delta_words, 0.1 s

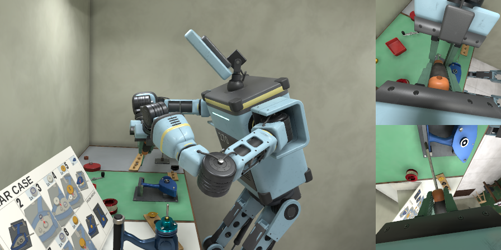R -147 335 1108, 16 83 -54, 96 0 29, 26. L -141 315 1088, -21 76 62, 95 0 31, 32. Base. Camera 540, 1 19 98, 100 -7 0

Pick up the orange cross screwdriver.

R right 0 open 22 L right 0 tipaway 0 close 32
